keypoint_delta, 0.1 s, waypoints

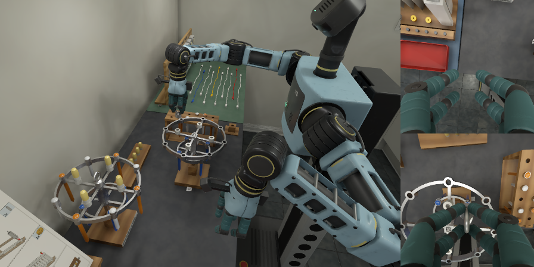R -65 530 839, 0 100 0, 21 0 98, 2, tips 18 -10 130, 19 8 131, -19 8 131, -19 -10 131. L 82 502 317, -20 98 2, 7 -1 100, 23, tips 18 19 131, 19 -19 131, -19 -19 131, -19 20 131. Base. Camera 854, 3 61 79, 100 -4 0

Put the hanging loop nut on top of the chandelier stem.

R539510460504500505496500497t500504498i500494498m500496499r500505498 L500500499500500506499500497t500500500i500500500m500500500r500500500 B500500500
